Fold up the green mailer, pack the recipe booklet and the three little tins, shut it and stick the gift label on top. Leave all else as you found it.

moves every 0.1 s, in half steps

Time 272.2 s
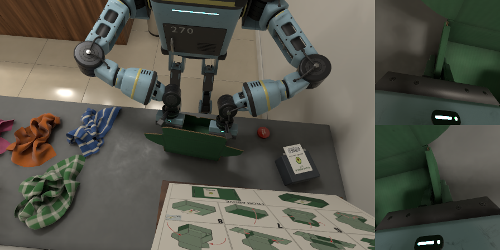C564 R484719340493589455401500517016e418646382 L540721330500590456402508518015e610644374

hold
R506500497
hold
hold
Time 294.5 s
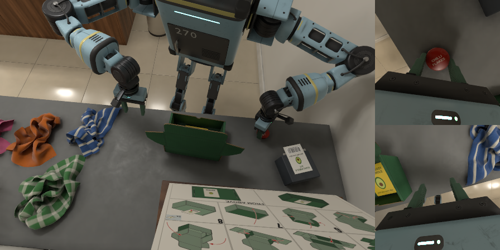C564 R450693357497599483401500516060e392630414 L590723351516598487438500422054e649641383

L495454504
L492432506
L491426508500500500500
L493450505
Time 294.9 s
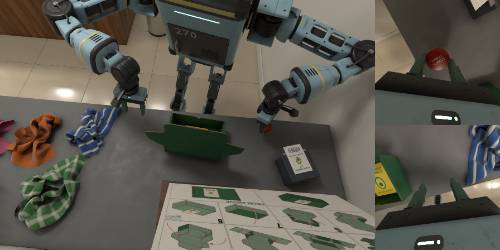C564 R450693357497599483401500516060e392630414 L589709352516598487438500422054e650638385

hold
hold
hold
L465486493500514500500e481496467
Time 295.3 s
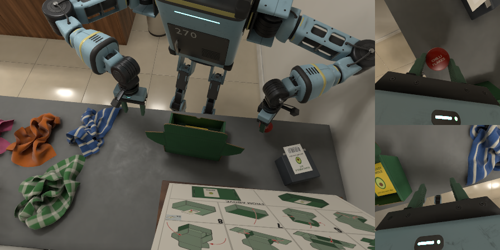C564 R450693357497599483401499516060e392630414 L588708352516598487437500422054e651637385

L429472487500530500500
L416468471500536500500
L418474461500536500500
L424476450500536500500
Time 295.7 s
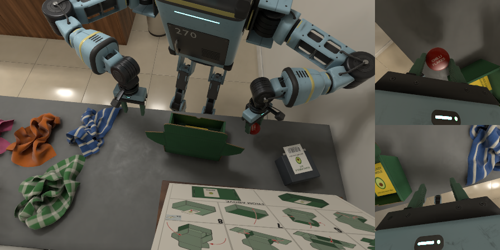C564 R450693357497599483401499516060e392630414 L570702345512598483419500442054e641637371

L429478446500538500500
L427480447500536500500e444490446
L422482455500536500500e441488449
L415486469500536500500e437492451
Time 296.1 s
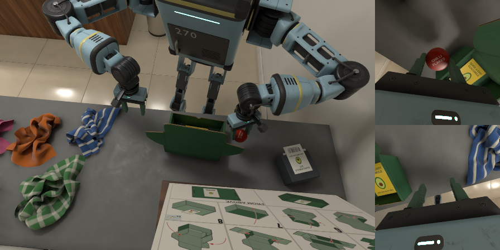C564 R450692357497599483401499516060e392630414 L554697335508598481406501466054e628636359

L410490484498536501500e433496455
L409496500500536500500e432500458
L408494509501536502500e428500464
L409498515501536502500e427500466
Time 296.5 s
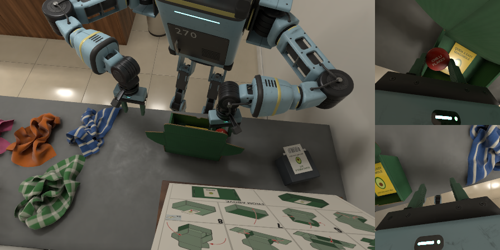C564 R450693357497599483401499516060e392630414 L534696335502598479400500492054e612635349

L408500518500536500500e424500470
L408502518500532500500e419502474
L409500515498526501500e419502478
L415518515500514500500e419512483
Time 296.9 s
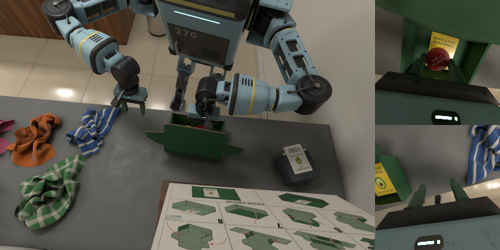C564 R450693357497599483401499516060e392630414 L515697339498598479401501514054e595635344

L426536515e425522489
L449560509e448534496
L474578505e472544501
L490578502e488542503
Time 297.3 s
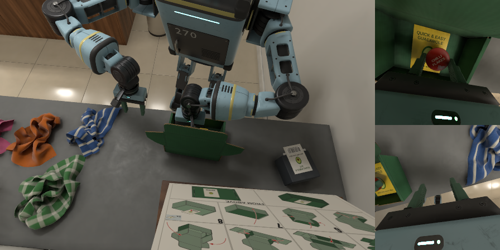C564 R450693357497599483401499516060e392630414 L505711341498598480401501514054e582642342

L496568502e493536505
L500552500e497528503
L500536500499502503513e499518503
L503520501
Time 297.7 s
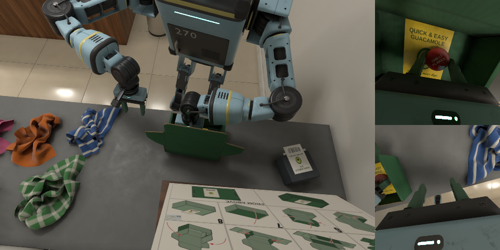C564 R450693357497599483401500516060e392630414 L505720341497598479401500515054e581649343

L500504500500500500500
hold
hold
hold
hold
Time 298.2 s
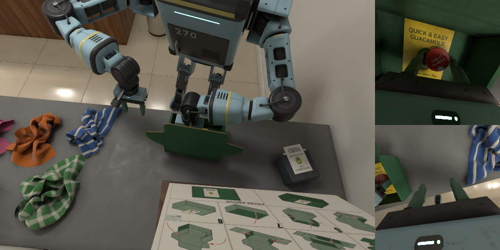C564 R450693357497599483401500516060e392630414 L505721341497598479401500515067e581649343

hold
hold
L499456498
L502410499
L510390498
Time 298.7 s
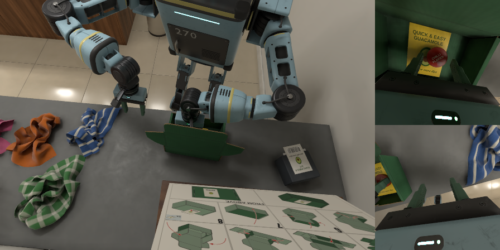C564 R450693357497599483401500516060e392630414 L505711341497598479401500515067e582644342

L524404496500502500511e530444498
L551426487498506501500
L576452480496510502500
L595480477496510502500
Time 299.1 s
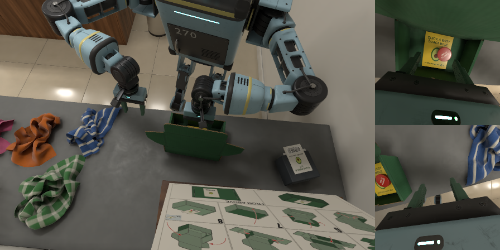C564 R450693357497599483401500516060e392630414 L515695339495597478402500519078e595635343

L602494474496510502500
L603504475496512500500e607494541
L603506475496512500500
L601504476496510502500
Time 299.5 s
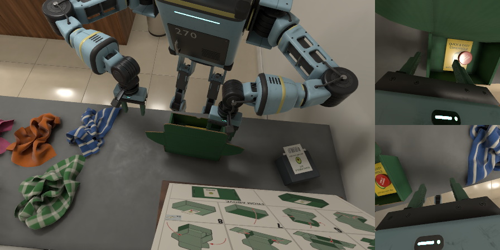C564 R450693357497599483401500516060e392630414 L537695333492597475404500527078e618634352

L603504475496510502500
L603506475496512502500
L602506474497512499500
L598506469497510499500
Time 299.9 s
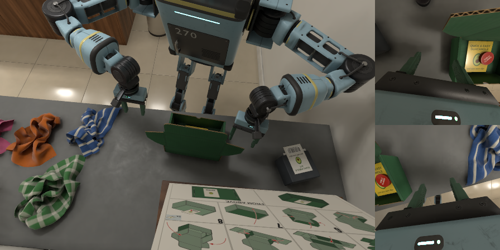C564 R450693357497599483401500516060e392630414 L559696327489596473407499536078e638635368

L590510457496510502500
L561518435496510502500
L526524415496512502500e490498487
L491530404496512500500
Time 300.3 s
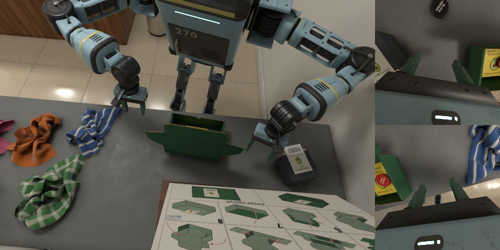C564 R450692357497599483401499516060e392630414 L573699314486595472410499543078e643635374

L471528402494510501500
L459530404
L458528407498504501500
L460526417e433510446
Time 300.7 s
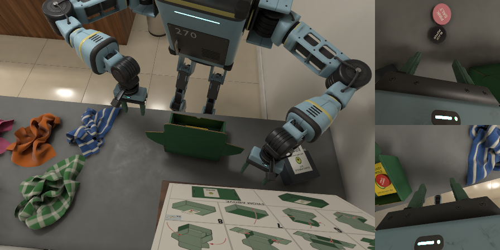C564 R450693357497599483401499516060e392630414 L566706294484594471412500548078e631638361

L466520432e440506456
L479510461
L493504488
hold
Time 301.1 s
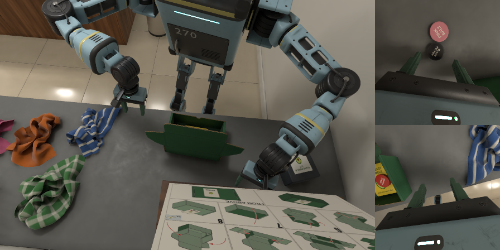C564 R450693357497599483401500516060e392630414 L561708284484594470412500548078e622639355

hold
hold
hold
hold
L499500503
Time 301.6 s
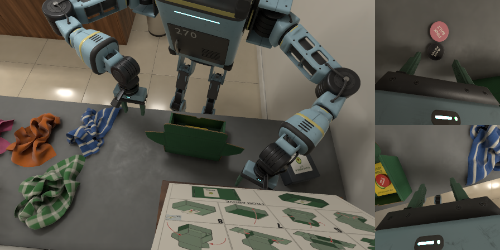C564 R450693357497599483401500516060e392630414 L561708284484594470412500548078e622639355

hold
hold
hold
L500536489
L499568478
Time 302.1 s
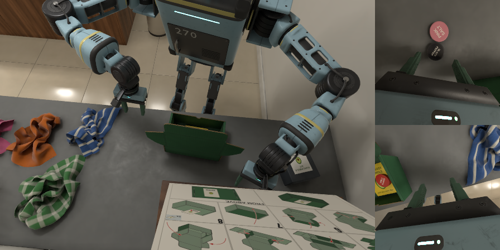C564 R450692357497599483401500516060e392630414 L561711284484594470412500548078e622640355

L498576479
L495554483
L495530493
L497510499
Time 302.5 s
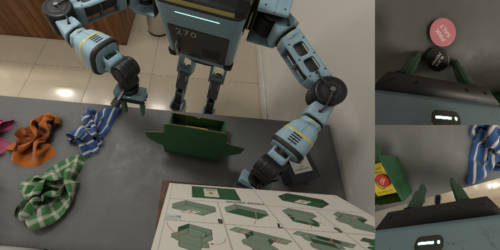C564 R450693357497599483401499516060e392630414 L560723280484594470412500548078e616646353

hold
L500500500500500500470
hold
hold
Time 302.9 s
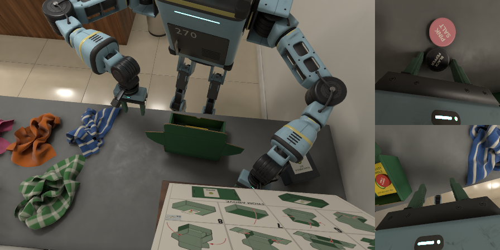C564 R450693357497599483401500516060e392630414 L560723280484594470412500548060e616646353

hold
hold
hold
L502496499500500500493
L503476503500500500504
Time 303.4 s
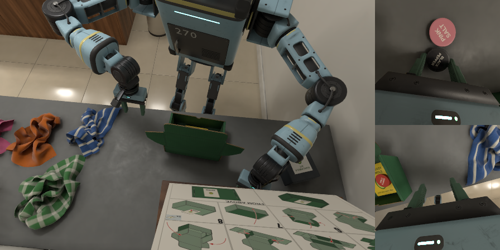C564 R450693357497599483401500516060e392630414 L560723280484594470412500548054e617646353

L503454507
L506432515e526464510
L511428519
L508452514500500500500
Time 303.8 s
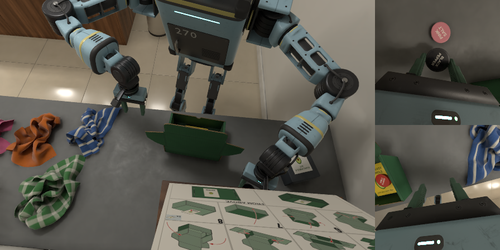C564 R450693357497599483401500516060e392630414 L562709283484594470412500548054e622640355

L502484506
hold
L499500498
L503498507
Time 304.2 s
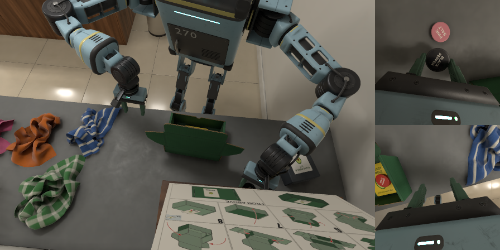C564 R450693357497599483401500516060e392630414 L562708284484594470412500548054e623639355

L517484540500494500500
L531468576500488500500
L538464594500488500500
L540470598500488500500
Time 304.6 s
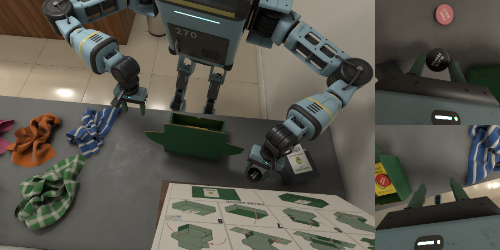C564 R450693357497599483401500516060e392630414 L569702300486594468409500541054e633637363

L538474599500486500500
L532476600500486500500
L506478595502486499500
L474482587502488499500e513490514
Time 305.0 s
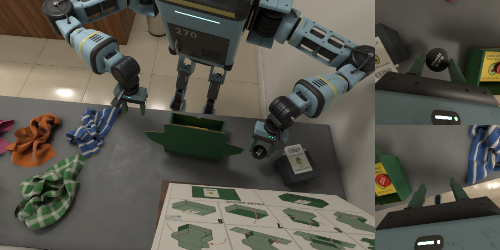C564 R450693357497599483401500516060e392630414 L572697320489594467405500531054e645636376

L435490561502488499500e478492468
L406496534500486500500e441496429
L393502520500486500500
L393500514500488500500
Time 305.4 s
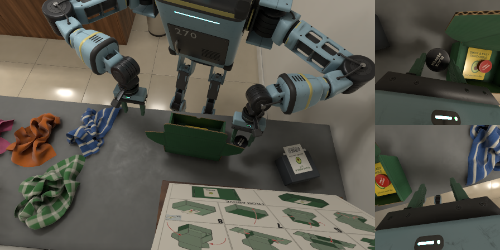C564 R450693357497599483401499516060e392630414 L553697328493594466402501522054e635635364

L392498512500488500500
L391500510500488500500
L392506507e392506442
L398518507e398508455
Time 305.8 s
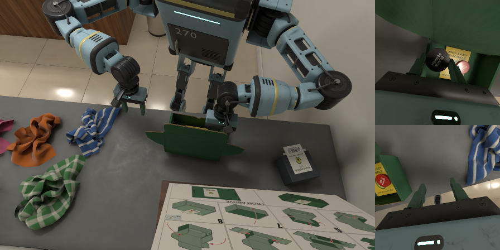C564 R450693357497599483401499516060e392630414 L529698330495594466401501516054e612636349

L424550506499500503500e423526472
L454580505e449544487
L477588503e470548496
L492578501500500500500e483540501
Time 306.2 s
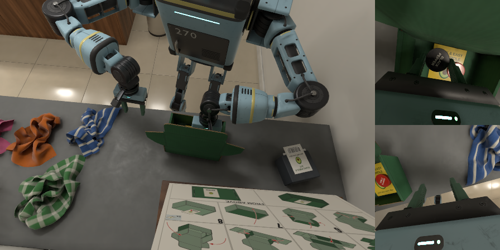C564 R450693357497599483401499516060e392630414 L520714331495594466401500515054e599644345

L500560500
L500538500500500500513
L501520502
hold
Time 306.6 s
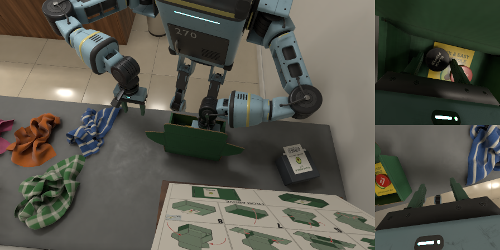C564 R450693357497599483401500516060e392630414 L520721331495594466401500515067e597649346

hold
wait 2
L500452500
L502406499
L512388497e523438499
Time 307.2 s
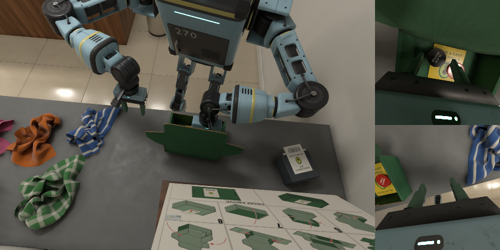C564 R450693357497599483401500516060e392630414 L520708331495594466401500515067e599644345

L529400496500502500511e537442506
L561426491500506500500e570456522
L590460487500510500500e597476539
L607486485500510500500e608490554
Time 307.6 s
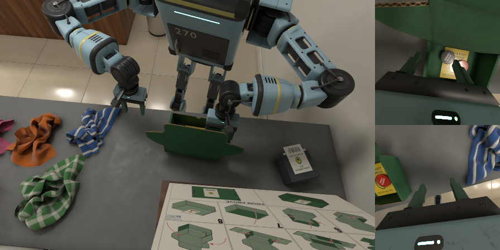C564 R450693357497599483401500516060e392630414 L535694329493594466402500520078e613635350

L611500485502510499500e606498563
L608506484502510499500e602498571
L608510484500512500500
L607506480500512500500
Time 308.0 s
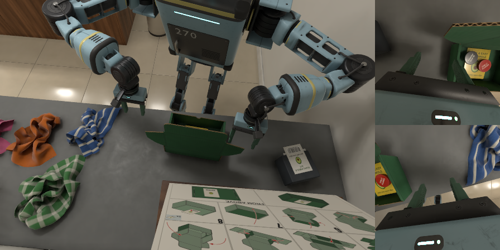C564 R450693357497599483401500516060e392630414 L559696325490594467404500529078e635635365

L604508473500510500500
L586512448500510500500
L560514422499512498500
L525518402501512497500
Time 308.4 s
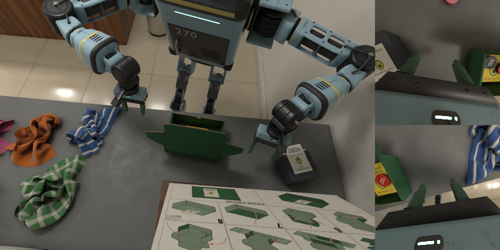C564 R450693357497599483401500516060e392630414 L575698312488594468407500536078e645635376

L497518392502510499500e455500445
L483516390500510500500e442500436
L480514389498512501500e439504439
L479522391500512500500e430510439
